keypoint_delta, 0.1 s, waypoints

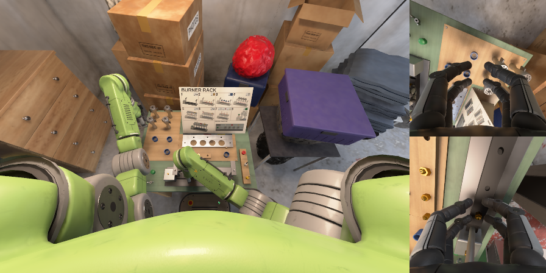R -74 753 172, 0 100 0, 30 0 -95, 16, tips 18 -16 146, 18 16 145, -18 20 146, -18 -19 146. L -340 620 413, 0 100 0, -34 0 94, 22, tips 18 19 146, 18 -19 146, -18 -19 146, -18 19 146. Base. Head 0 62. Camera 808, 0 88 47, 100 0 0

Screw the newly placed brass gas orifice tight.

R494500506484501494518501505t500499500i500502501m500500501r500501500 L500499500501501505502501496t500500500i500500500m500500500r500500500 B500500500 E496500
